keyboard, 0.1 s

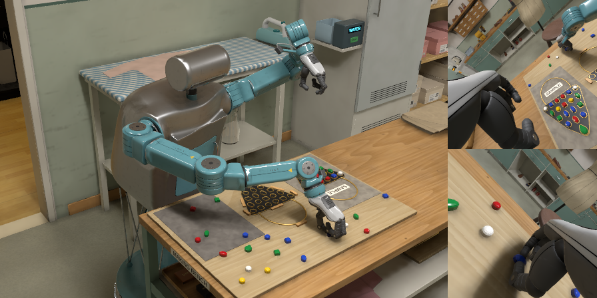R 330 1010 1370, 0 100 0, 65 0 -76, 4, tips 17 32 107, 18 58 109, 6 43 74. L 315 726 1817, 0 100 -1, -65 1 76, 21, tips 16 -22 107, 17 -72 108, 6 -44 74. Base. Camera 1842, 0 46 89, 100 -1 0

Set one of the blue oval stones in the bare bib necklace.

R> x4 thumb 0 2 -1 index 0 -2 -1 middle 0 0 -2
